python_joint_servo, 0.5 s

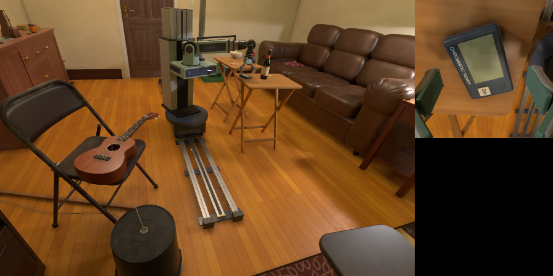R joints -47 98 18 13 0 -98 65, 382 356 700, 0 0 -100, -30 -95 0, 93. Torso joints 372. Base. Camera 1547 -1006 1165, -64 54 -55, 61 79 7
arm.servo_j([-0.819, 1.706, 0.018, 0.013, 0.001, -1.703, 1.128])
arm.gripper.move(0.093)
torso.move(0.372)
base.move(0.000, 0.000, 0.000)

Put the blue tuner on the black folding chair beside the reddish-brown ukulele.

arm.servo_j([-0.833, 1.653, 0.016, 0.011, 0.001, -1.649, 0.904])
